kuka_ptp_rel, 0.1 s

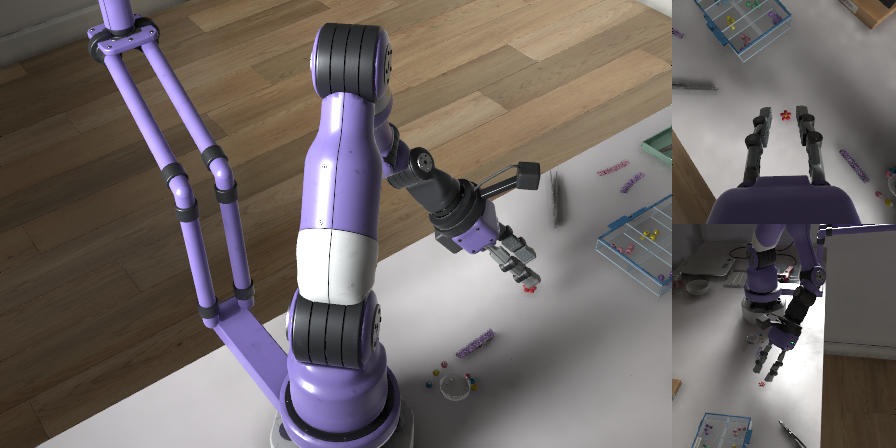R joints -44 27 130 43 11 -113, 313 59 42, 54 -41 -73, -60 -80 0, 30. Camera -271 -449 815, 39 62 -68, 82 -57 -5

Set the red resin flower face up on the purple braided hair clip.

PTP_REL {A1 0.35, A2 1.51, A3 0.04, A4 -0.32, A5 -1.70, A6 0.45}
GRIP(21.1)
